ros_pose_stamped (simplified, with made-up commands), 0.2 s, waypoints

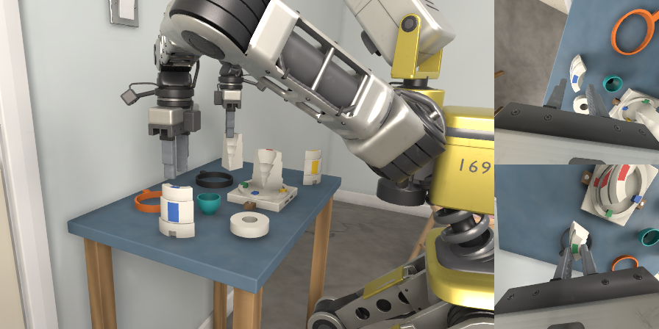R 490 -131 150, 0 0 -100, -53 85 0, 18. L 434 205 137, 0 0 -100, 13 -99 0, 38. Base. Camera 45 754 333, 39 -88 -27, -91 -41 4
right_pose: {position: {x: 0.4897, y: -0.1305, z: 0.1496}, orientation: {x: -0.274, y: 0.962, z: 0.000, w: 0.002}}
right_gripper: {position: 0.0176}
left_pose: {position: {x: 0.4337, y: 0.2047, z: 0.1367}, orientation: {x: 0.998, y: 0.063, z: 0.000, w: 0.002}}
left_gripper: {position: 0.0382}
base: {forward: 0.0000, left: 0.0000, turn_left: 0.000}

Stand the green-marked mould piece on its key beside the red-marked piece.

right_pose: {position: {x: 0.4773, y: -0.1100, z: 0.1516}, orientation: {x: -0.464, y: 0.886, z: 0.001, w: 0.002}}
right_gripper: {position: 0.0002}
left_pose: {position: {x: 0.4337, y: 0.2047, z: 0.1366}, orientation: {x: 0.998, y: 0.063, z: 0.000, w: 0.003}}
base: {forward: -0.0002, left: 0.0000, turn_left: 0.000}
